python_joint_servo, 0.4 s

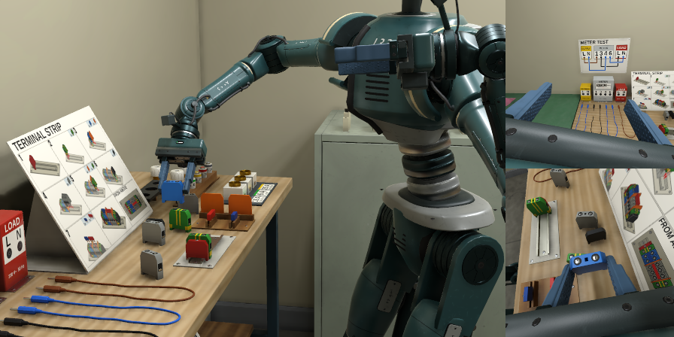R joints 75 74 -99 99 -58 36 -60, 476 -287 92, 34 60 -72, 87 -49 0, 49. L joints -1 51 64 116 -78 76 -34, 371 465 458, 91 -41 -7, -41 -87 -26, 110. Torso joints 465. Base. Camera 841 1571 602, -28 -93 -24, -96 29 -2
right.servo_j([1.304, 1.290, -1.724, 1.733, -1.019, 0.625, -1.044])
right.gripper.move(0.049)
left.servo_j([-0.026, 0.893, 1.121, 2.027, -1.361, 1.321, -0.600])
left.gripper.move(0.110)
torso.move(0.465)
base.move(0.000, 0.000, 0.000)

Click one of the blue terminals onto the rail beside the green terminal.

right.servo_j([1.437, 1.142, -1.895, 1.903, -1.369, 0.445, -0.552])
right.gripper.move(0.039)
left.servo_j([-0.025, 0.896, 1.121, 2.026, -1.361, 1.321, -0.598])
torso.move(0.464)
